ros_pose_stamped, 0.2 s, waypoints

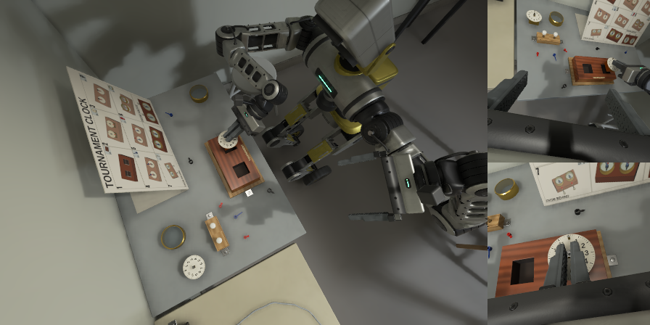R 483 7 917, 77 3 -64, 4 -100 0, 7. L 328 332 1105, 69 -36 -63, -31 -93 20, 110. Base. Camera 595 317 1578, -17 -29 -94, -89 45 2
right_pose: {position: {x: 0.4825, y: 0.0074, z: 0.9174}, orientation: {x: -0.906, y: -0.016, z: -0.423, w: 0.010}}
right_gripper: {position: 0.0071}
left_pose: {position: {x: 0.3277, y: 0.3317, z: 1.1051}, orientation: {x: 0.897, y: -0.100, z: 0.400, w: 0.157}}
left_gripper: {position: 0.1100}
base: {forward: 0.0000, left: 0.0000, turn_left: 0.000}

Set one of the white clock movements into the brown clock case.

right_pose: {position: {x: 0.4834, y: 0.0092, z: 0.9054}, orientation: {x: -0.906, y: -0.013, z: -0.422, w: 0.003}}
right_gripper: {position: 0.0000}
left_pose: {position: {x: 0.3277, y: 0.3317, z: 1.1048}, orientation: {x: 0.897, y: -0.100, z: 0.400, w: 0.157}}
base: {forward: -0.0005, left: 0.0000, turn_left: 0.000}
